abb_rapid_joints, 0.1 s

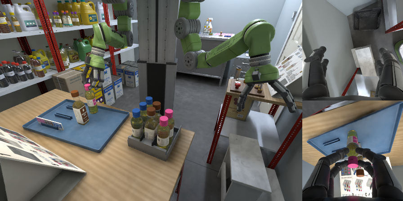R joints -3 -63 64 109 22 -106 -29, 363 -237 157, 38 -19 -90, 44 90 0, 14, tips 18 -15 147, 18 15 147, -18 20 145, -18 -19 145. L joints 40 -7 27 106 135 128 153, 421 484 173, 33 27 -91, -45 -80 -40, 126, tips 18 74 147, 18 -74 147, -18 -74 147, -18 74 147. Torso joints 811. Base. Camera 942 193 472, -83 -19 -52, -22 98 -1
T_ROB_R: MoveAbsJ [-2.6,-63.1,63.6,109.5,21.7,-106.3,-29.3], vmax, fine, tool0;
T_ROB_R: g_MoveTo 13.8;
T_ROB_R: Set_thumb [18.1,-15.1,146.6];
T_ROB_R: Set_index [18.4,14.8,146.9];
T_ROB_R: Set_middle [-18.4,19.6,145.5];
T_ROB_R: Set_ring [-18.4,-19.1,145.3];
T_ROB_L: MoveAbsJ [40.2,-6.9,27.5,106.4,134.9,127.5,153.3], vmax, fine, tool0;
T_ROB_L: g_MoveTo 126.1;
T_ROB_L: Set_thumb [18.4,74.0,146.6];
T_ROB_L: Set_index [18.4,-74.1,146.5];
T_ROB_L: Set_middle [-18.4,-74.1,146.5];
T_ROB_L: Set_ring [-18.4,74.1,146.5];
Set_torso [811.5];
Set_base [0.0,0.0,0.0];

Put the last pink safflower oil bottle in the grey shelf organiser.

T_ROB_R: MoveAbsJ [-4.7,-61.6,63.5,115.3,26.8,-116.2,-25.7], vmax, fine, tool0;
T_ROB_R: g_MoveTo 13.7;
T_ROB_R: Set_thumb [18.1,-14.9,146.0];
T_ROB_R: Set_index [18.4,14.7,147.0];
T_ROB_R: Set_middle [-18.4,6.8,140.5];
T_ROB_R: Set_ring [-18.4,-6.5,140.4];
T_ROB_L: MoveAbsJ [40.3,-7.5,28.9,105.7,134.9,127.6,153.2], vmax, fine, tool0;
Set_torso [809.8];
Set_base [0.1,0.0,0.0];
